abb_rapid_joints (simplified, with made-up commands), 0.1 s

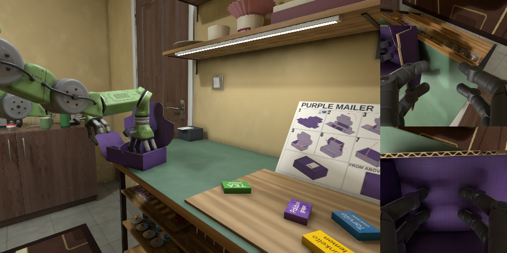R joints -21 17 36 42 39 -116 -48, 560 -15 858, 0 0 -100, -29 96 0, 42, tips 19 -29 147, 18 29 147, -18 29 147, -18 -29 147. L joints 27 -14 51 67 83 -132 -43, 481 244 907, 20 -52 -83, -23 80 -56, 41, tips 19 29 147, 18 -28 147, -18 -29 147, -18 29 147. Torso joints 762. Base. Camera 160 -803 1136, 63 76 -16, 77 -64 1
T_ROB_R: MoveAbsJ [-20.6,17.2,35.7,41.6,38.8,-115.8,-47.8], v10, fine, tool0;
T_ROB_R: g_MoveTo 42.3;
T_ROB_R: Set_thumb [18.6,-29.2,146.6];
T_ROB_R: Set_index [18.4,29.0,146.7];
T_ROB_R: Set_middle [-18.4,29.1,146.5];
T_ROB_R: Set_ring [-18.4,-29.3,146.6];
T_ROB_L: MoveAbsJ [26.8,-14.4,51.0,67.4,83.5,-132.0,-42.5], v10, fine, tool0;
T_ROB_L: g_MoveTo 41.3;
T_ROB_L: Set_thumb [18.5,28.8,146.8];
T_ROB_L: Set_index [18.4,-28.5,146.7];
T_ROB_L: Set_middle [-18.4,-29.0,146.8];
T_ROB_L: Set_ring [-18.4,28.5,146.7];
Set_torso [761.5];
Set_base [0.0,0.0,0.0];

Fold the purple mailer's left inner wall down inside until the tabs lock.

T_ROB_R: MoveAbsJ [-20.6,17.3,34.9,41.4,38.0,-114.7,-48.3], v50, fine, tool0;
T_ROB_R: g_MoveTo 47.2;
T_ROB_R: Set_thumb [18.6,-29.4,146.5];
T_ROB_R: Set_index [18.4,33.3,148.6];
T_ROB_R: Set_middle [-18.4,29.2,146.0];
T_ROB_R: Set_ring [-18.4,-31.9,147.6];
T_ROB_L: MoveAbsJ [23.6,-13.9,53.6,65.4,85.0,-134.3,-37.3], v150, fine, tool0;
T_ROB_L: g_MoveTo 41.4;
T_ROB_L: Set_thumb [18.5,28.6,146.7];
T_ROB_L: Set_index [18.4,-28.8,146.8];
T_ROB_L: Set_middle [-18.4,-29.4,146.9];
T_ROB_L: Set_ring [-18.4,28.9,146.8];
Set_base [0.1,0.0,0.0];
